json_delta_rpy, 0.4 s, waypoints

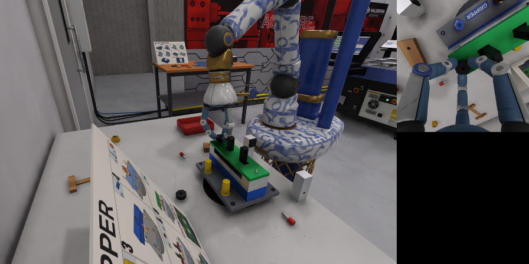R 489 49 124, 4 15 -99, 97 22 8, 22, tips 0 -19 146, 17 7 147, -17 9 146. Base. Camera 899 411 394, -60 -67 -44, -75 66 2

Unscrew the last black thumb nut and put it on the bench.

{"arm": {"position": {"x": 1.4, "y": 0.6, "z": -1.2}, "rotation": {"roll": -5.1, "pitch": -6.1, "yaw": 50.4}, "grip": 0.05, "thumb": {"thumb_x": 0.0, "thumb_y": 6.4, "thumb_z": -1.7}, "index": {"index_x": -6.0, "index_y": -2.1, "index_z": -3.0}, "middle": {"middle_x": 8.6, "middle_y": -1.4, "middle_z": -2.9}}, "base": {"forward": 0.1, "left": 0.0, "turn_left": 0.0}}
